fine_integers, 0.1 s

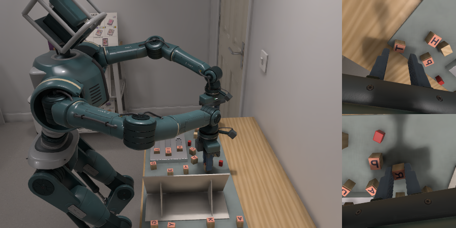R 532 -206 39, 0 0 -100, 20 -98 0, 21. L 595 88 69, 0 0 -100, -89 -45 -1, 36. Base. Camera 373 -1108 751, 3 88 -48, 100 -5 -3
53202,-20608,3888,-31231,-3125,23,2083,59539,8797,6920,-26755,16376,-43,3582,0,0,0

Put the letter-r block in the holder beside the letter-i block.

50401,-19646,6388,-30735,-6373,27,0,59515,8801,6948,-26754,16374,-50,3582,-3,-1,-1
